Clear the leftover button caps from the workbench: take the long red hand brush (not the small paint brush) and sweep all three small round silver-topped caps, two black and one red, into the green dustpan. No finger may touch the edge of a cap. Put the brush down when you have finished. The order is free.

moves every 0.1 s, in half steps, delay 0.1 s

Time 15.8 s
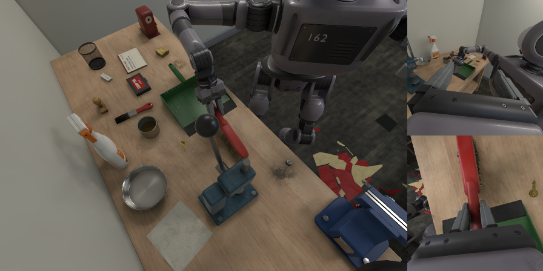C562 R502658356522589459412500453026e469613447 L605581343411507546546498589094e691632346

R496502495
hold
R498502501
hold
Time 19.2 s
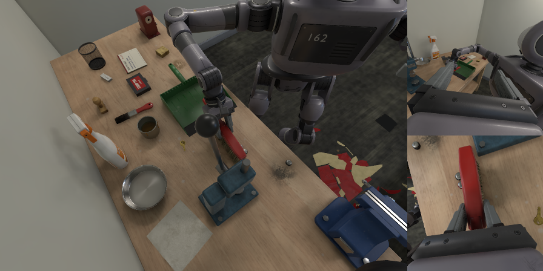C562 R509662339522588458412500453040e469610428 L604581343411507546546498589094e691632346

R524450490500514500500
R541454480498524501500
R552474475498532501500
R558490472499534498500e516478437
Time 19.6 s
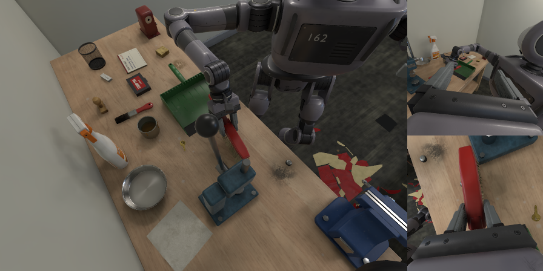C562 R514655337517588456407500463040e469609424 L605581343411507546546498589094e691632346

R559496471499534498500
R559498471497536499500
R561500470498536501500
R561498470500536500500
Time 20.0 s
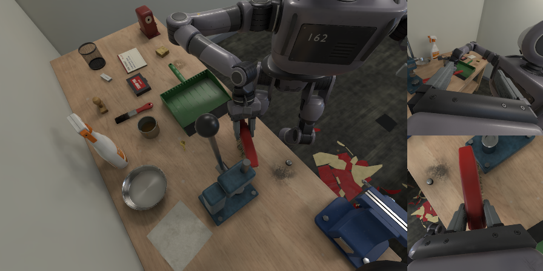C562 R526654331505588453401500488040e474604409 L604581343411507546546498589094e691632346

R560498469499536498500
R560498469497534499500
R559498467498534501500
R559498467500536500500e573486425
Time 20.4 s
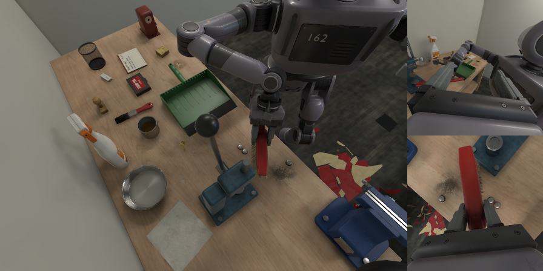C562 R540654324493588453401500515040e485602391 L604581343411507546546498589094e691632346

R559498467499536498500e578488431
R559498465497534499500e580488439
R559500465498534501500e584496444
R558498463500536500500e588500448
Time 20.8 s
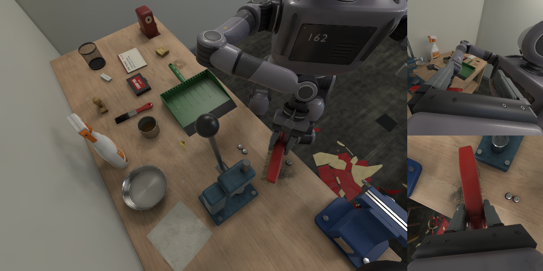C562 R553654317481588457408500540040e501599376 L604581343411507546546498589094e691632346

R560498462499536498500
R556500464497532499500
R551502467498530501500
R541504474498524501500
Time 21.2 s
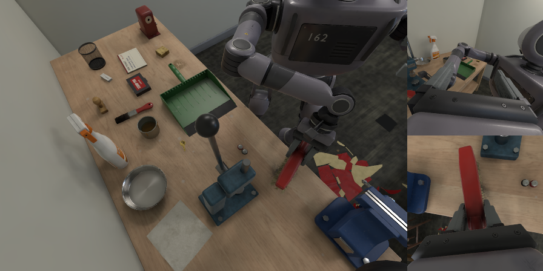C562 R565654309470588463422500563040e520600366 L604581343411507546546498589094e691632346

R529508482498516501500
R514506489500508500500
hold
R500498500
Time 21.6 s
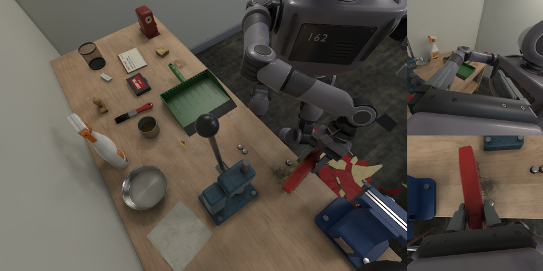C562 R572656304465588468431500573040e532602363 L605581343411507546546498589094e691632346

R501498502498500501500
hold
hold
R500518500
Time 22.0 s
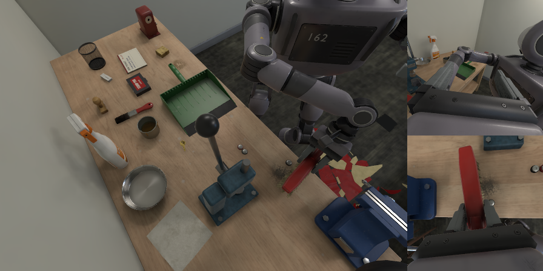C562 R572656305465588467432500573040e532602363 L605581343411507546546498589094e691632346

R497534504
R486532518500496500500
R470518534500492500500
R456506546500490500500
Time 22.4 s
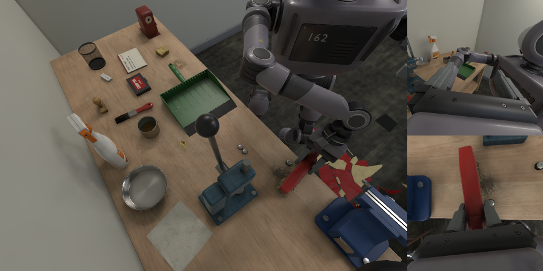C562 R571661306466588467431500572040e530604363 L605581343411507546546498589094e691632346

R448500549500490500500
R444500549501488502500
R443502552503488501500
R442500550500490500500
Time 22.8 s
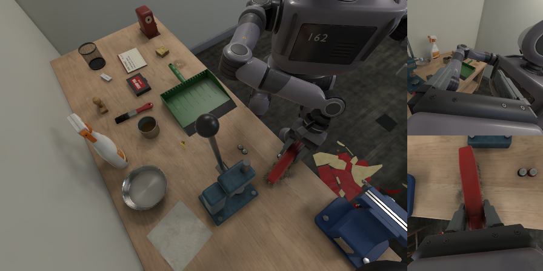C562 R560662316469588464425500566040e514603368 L605581343411507546546498589094e691632346

R442502550500492500500
R441500548501494502500
R441500548503496501500e442492546
R440502547e444492549
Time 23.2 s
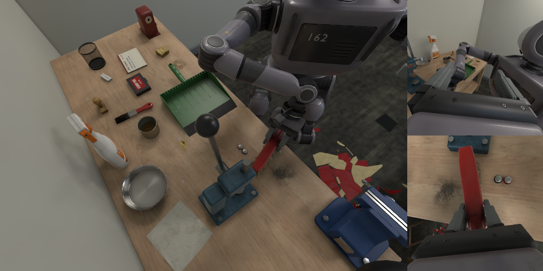C562 R548662327471588462421501561040e499603377 L605581343411507546546498589094e691632346

R440500547
R439500547
R439500547
R439500547501504502500
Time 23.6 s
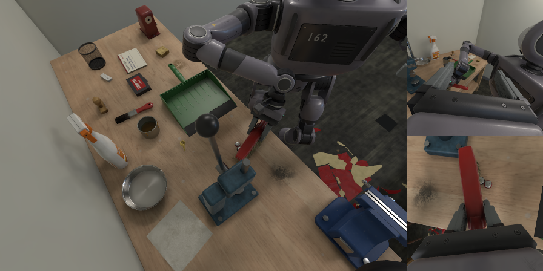C562 R535662337472588462420500560040e486602389 L605581343411507546546498589094e691632346

R440500547501508502500
R439500547500510500500
R439500549500512500500
R440500551501518502500
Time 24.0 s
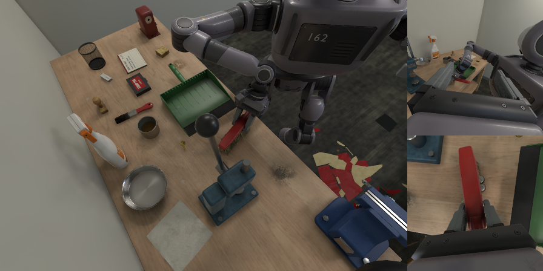C562 R521662348470588463423500564040e476604404 L605581343411507546546498589094e691632346

R440500551501520502500
R442500550500524500500
R447498548500524500500
R456496541501524502500
